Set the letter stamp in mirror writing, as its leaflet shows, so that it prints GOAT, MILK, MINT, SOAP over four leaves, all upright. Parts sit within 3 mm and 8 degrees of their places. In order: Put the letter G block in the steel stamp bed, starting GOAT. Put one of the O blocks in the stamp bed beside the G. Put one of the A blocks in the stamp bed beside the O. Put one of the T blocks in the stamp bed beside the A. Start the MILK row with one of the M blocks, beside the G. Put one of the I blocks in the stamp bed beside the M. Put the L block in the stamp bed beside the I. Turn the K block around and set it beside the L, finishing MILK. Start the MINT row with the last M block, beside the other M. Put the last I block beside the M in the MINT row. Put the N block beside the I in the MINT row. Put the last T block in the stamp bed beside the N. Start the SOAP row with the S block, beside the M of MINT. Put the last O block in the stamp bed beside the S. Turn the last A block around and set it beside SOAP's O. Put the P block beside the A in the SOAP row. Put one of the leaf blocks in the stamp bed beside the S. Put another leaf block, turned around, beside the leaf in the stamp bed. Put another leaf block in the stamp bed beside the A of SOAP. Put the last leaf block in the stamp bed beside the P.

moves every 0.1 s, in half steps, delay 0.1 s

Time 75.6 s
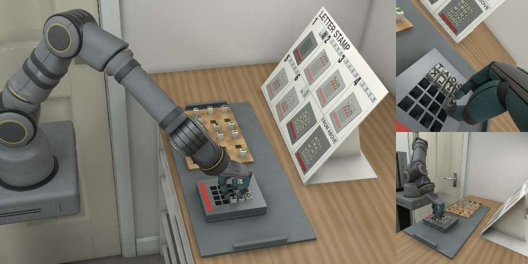C539 R527712461500600500598500518009t513525605i514555605m506538553e442630489

R498480524i499507500m500500505
R494484549t499497500i499501500m500500505
R491490585501498501500m500500504
R487490613m500499504
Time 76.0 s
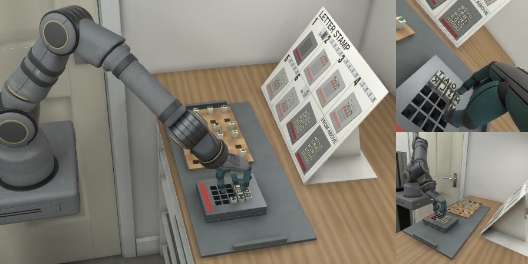C539 R527710467500600500598500518019t513518605i513562605m506537560e439628491

R485492634i500499500e457480545
R483494647500498500500
R483496652
R482500654
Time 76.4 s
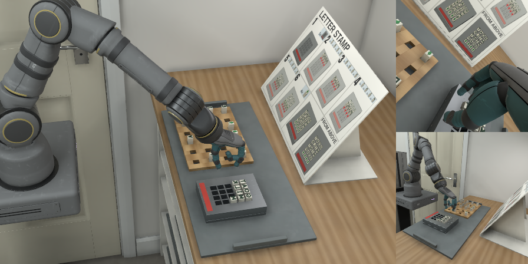C539 R524709489500600500598500519018t512518605i513561605m506536562e432625498

R482502654500498500500
R480504655
R483508655
R483510655
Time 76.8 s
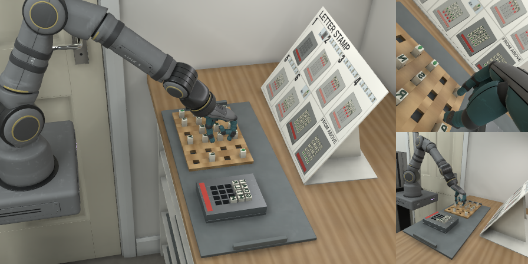C539 R521709512500600500598500520018t512518605i513561605m506536562e427624505

R483514655500498500500
R482514654e480528584
R482516639e481532583
R484516624
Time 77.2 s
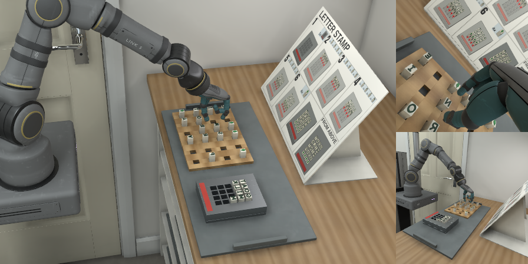C539 R518712536500600499598500521018t512518605i513561605m506536562e425628517

R488514593
R492510565
R496504537
hold
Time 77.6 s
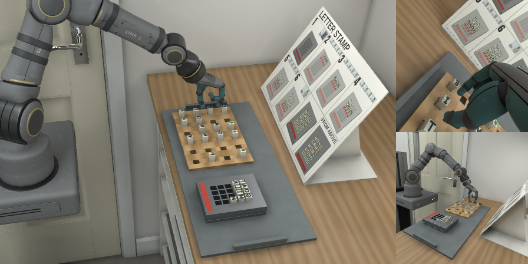C539 R516714549500600499598500521018t512518605i513561605m506536562e423632525

R500500506
hold
hold
hold
hold
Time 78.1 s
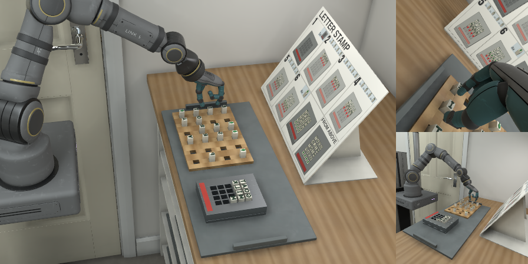C539 R516714550500600500598500521018t512518605i513561605m506536562e423632526

R502500496
hold
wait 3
R501508499t500507500i500495500
R503516497
